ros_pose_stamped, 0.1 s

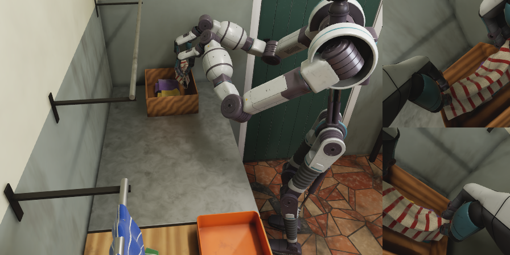R 809 -351 1036, 15 -4 -99, 94 32 13, 0, tips 22 47 153, 34 65 155, 6 57 153. L 731 -162 1033, 11 4 -99, -97 -22 -12, 0, tips 23 -52 152, 30 -75 154, 6 -69 154. Base. Camera 219 1434 1913, 23 -76 -60, -96 -28 -1
right_pose: {position: {x: 0.8089, y: -0.3507, z: 1.0358}, orientation: {x: 0.582, y: 0.810, z: 0.027, w: 0.073}}
right_gripper: {position: 0.0000}
right_thumb: {thumb_x: 0.0221, thumb_y: 0.0466, thumb_z: 0.1530}
right_index: {index_x: 0.0335, index_y: 0.0647, index_z: 0.1555}
right_middle: {middle_x: 0.0055, middle_y: 0.0574, middle_z: 0.1528}
left_pose: {position: {x: 0.7314, y: -0.1620, z: 1.0332}, orientation: {x: -0.780, y: 0.623, z: -0.031, w: 0.049}}
left_gripper: {position: 0.0000}
left_thumb: {thumb_x: 0.0227, thumb_y: -0.0523, thumb_z: 0.1520}
left_index: {index_x: 0.0299, index_y: -0.0748, index_z: 0.1539}
left_middle: {middle_x: 0.0061, middle_y: -0.0689, middle_z: 0.1536}
base: {forward: 0.0000, left: 0.0000, turn_left: 0.000}

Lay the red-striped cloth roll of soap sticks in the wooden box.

right_pose: {position: {x: 0.8070, y: -0.3513, z: 1.0215}, orientation: {x: 0.582, y: 0.811, z: 0.015, w: 0.063}}
right_thumb: {thumb_x: 0.0251, thumb_y: 0.0754, thumb_z: 0.1410}
right_index: {index_x: 0.0289, index_y: 0.0434, index_z: 0.1452}
right_middle: {middle_x: 0.0067, middle_y: 0.0505, middle_z: 0.1488}
left_pose: {position: {x: 0.7290, y: -0.1626, z: 1.0194}, orientation: {x: -0.780, y: 0.624, z: -0.021, w: 0.034}}
left_gripper: {position: 0.0003}
left_thumb: {thumb_x: 0.0252, thumb_y: -0.0772, thumb_z: 0.1414}
left_index: {index_x: 0.0293, index_y: -0.0586, index_z: 0.1481}
left_middle: {middle_x: 0.0062, middle_y: -0.0612, middle_z: 0.1501}
base: {forward: 0.0000, left: 0.0001, turn_left: 0.000}
